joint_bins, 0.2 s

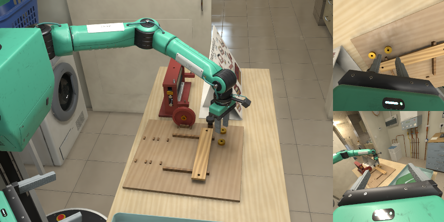R joints -5 47 51 126 -68 75 -20, 430 -428 445, 69 71 -16, 70 -70 -11, 110. L joints 84 28 -101 62 -88 75 1, 739 228 104, 0 0 -100, -56 -83 0, 40. Torso joints 708. Base. Camera 737 -846 984, -15 79 -60, 99 14 -7

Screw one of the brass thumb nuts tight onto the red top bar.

128 128 128 128 128 128 128 255 126 126 128 125 127 126 127 92 128 128 128 128
